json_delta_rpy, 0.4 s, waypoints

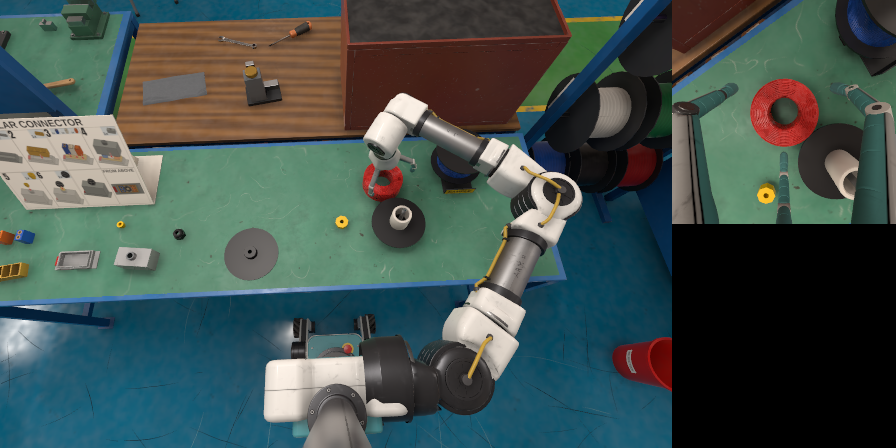R 612 -185 89, 24 -16 -96, -88 -45 -15, 152, tips 0 -83 200, 72 41 200, -71 41 200. Base. Camera 95 -9 985, 36 -1 -93, -5 -100 0

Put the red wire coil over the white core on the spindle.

{"arm": {"position": {"x": -1.2, "y": -0.1, "z": -53.3}, "rotation": {"roll": 1.0, "pitch": 1.6, "yaw": 0.1}, "thumb": {"thumb_x": 0.0, "thumb_y": -0.2, "thumb_z": 0.0}, "index": {"index_x": 0.6, "index_y": 0.2, "index_z": -0.1}, "middle": {"middle_x": -0.7, "middle_y": 0.3, "middle_z": -0.1}}}
